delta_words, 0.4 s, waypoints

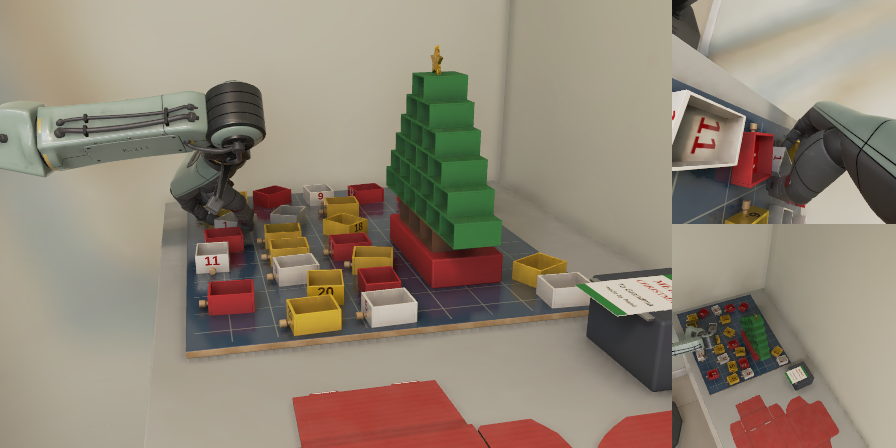R -174 328 1031, 30 77 57, -88 0 47, 30, tips 20 22 148, 20 90 150, 8 52 90, -13 48 79. Base. Camera 363, 0 31 95, 100 1 0

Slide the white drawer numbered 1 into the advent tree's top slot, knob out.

R down 2 tipaway 0 close 5t500504501i500495500m500500500r500500500
